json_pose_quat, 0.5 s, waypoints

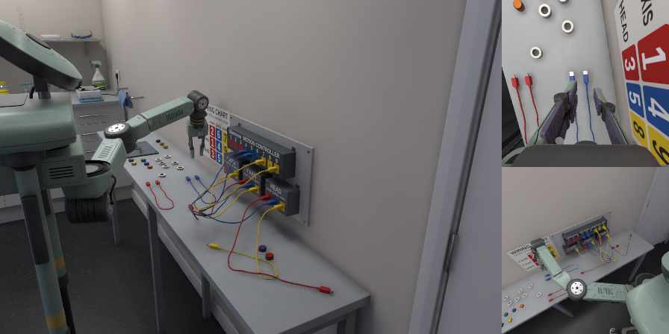R 691 514 138, 3 26 -97, 99 -10 0, 28. Base. Camera 212 -1123 678, 39 86 -34, 91 -41 1
{"arm": {"position": [0.691, 0.514, 0.138], "rotation": [0.088, -0.736, -0.664, -0.097], "gripper": 0.028}, "base": [0.000, 0.000, 0.000]}

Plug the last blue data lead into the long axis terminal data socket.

{"arm": {"position": [0.695, 0.521, 0.058], "rotation": [0.090, -0.706, -0.696, -0.093]}}
